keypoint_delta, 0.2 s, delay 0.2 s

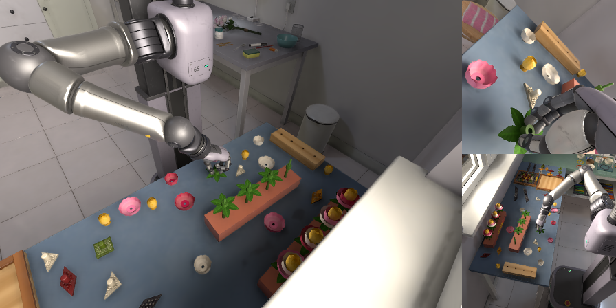R -13 498 439, 0 100 0, 92 0 39, 9, tips 13 28 105, 20 49 105, 5 50 105, -8 34 55. Base. Camera 549, 4 70 71, 100 -6 0

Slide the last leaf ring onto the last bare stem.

R570426497508500504492500497t500504499i500499499m500498499r500501498
